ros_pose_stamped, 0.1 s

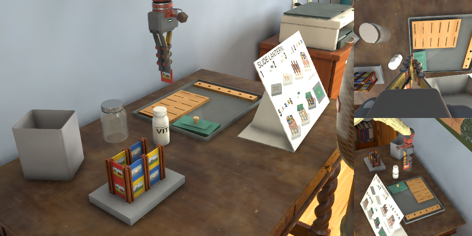R 732 -76 223, -2 1 -100, -38 -92 0, 2. Base. Camera 350 1041 629, 27 -85 -45, -96 -28 -3
pose: {position: {x: 0.7318, y: -0.0764, z: 0.2227}, orientation: {x: -0.981, y: 0.195, z: 0.011, w: 0.004}}
gripper: {position: 0.0019}
base: {forward: 0.0000, left: 0.0000, turn_left: 0.000}

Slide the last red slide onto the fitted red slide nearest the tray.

pose: {position: {x: 0.7232, y: -0.0236, z: 0.2267}, orientation: {x: -0.981, y: 0.195, z: 0.020, w: 0.006}}
gripper: {position: 0.0000}
base: {forward: -0.0001, left: 0.0001, turn_left: 0.000}
